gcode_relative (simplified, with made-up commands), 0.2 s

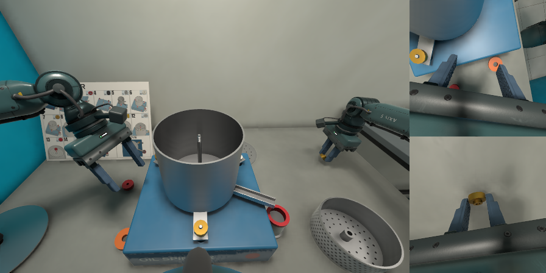R 559 -487 37, 3 6 -100, 100 -4 3, 29. L 376 171 179, -19 -37 -91, -89 46 0, 70. Base. Head -2 38. Camera 116 -3 489, 79 -3 -62, -3 -100 0

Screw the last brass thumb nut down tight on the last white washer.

T1 G91 G1 X-6.4 Y12.4 Z1.0 A7.6 B0.2 C-0.4 S18.4
